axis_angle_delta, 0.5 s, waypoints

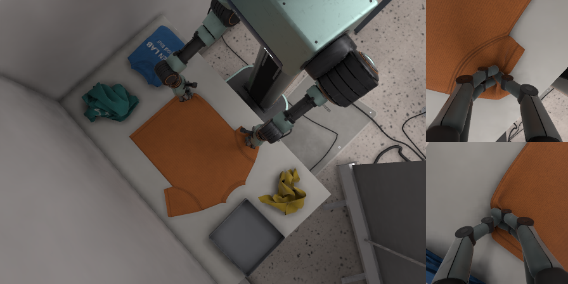R 313 -130 19, -17 24 -96, 68 73 6, 0, tips 0 -2 143, 12 -3 145, -12 7 145. L 217 190 19, 16 -13 -98, -80 -60 -5, 0, tips 0 4 146, 12 -5 147, -12 -9 146. Base. Camera 443 212 1322, -7 -8 -99, -79 61 0

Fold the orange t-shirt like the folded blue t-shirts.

right position: 0.0 0.0 0.7; rotation: -0.08 0.26 -0.96 8.0; thumb: 0.0 2.3 -1.5; index: 0.0 -1.9 -1.2; middle: 0.0 -1.9 -1.0
left position: 0.3 0.0 2.4; rotation: 0.12 0.01 -0.99 5.7; thumb: 0.0 -2.9 -2.0; index: 0.0 2.3 -1.3; middle: 0.0 2.3 -1.2
base: 0.0 0.0 0.0
